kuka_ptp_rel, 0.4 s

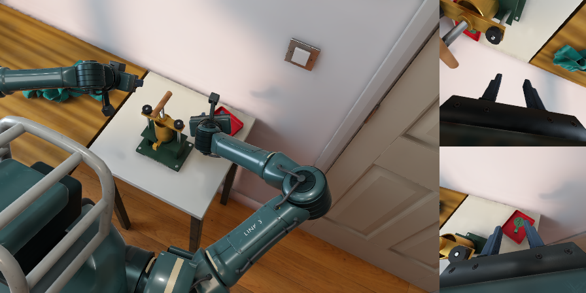R joints 111 37 -126 111 -140 48 79, 577 -136 206, 76 13 -64, 32 -93 18, 46. L joints 92 39 -87 106 -123 73 -108, 573 117 260, 64 -11 -76, 3 99 -12, 46. Torso joints 414. Base. Camera -45 -272 1138, 49 8 -87, 30 -95 9

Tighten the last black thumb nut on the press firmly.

R: PTP_REL {A1 -0.03, A2 0.04, A3 -0.01, A4 0.00, A5 -0.05, A6 -0.03, A7 0.01}
L: PTP_REL {A1 -1.66, A2 4.59, A3 -1.16, A4 4.82, A5 -11.20, A6 -5.76, A7 4.39}
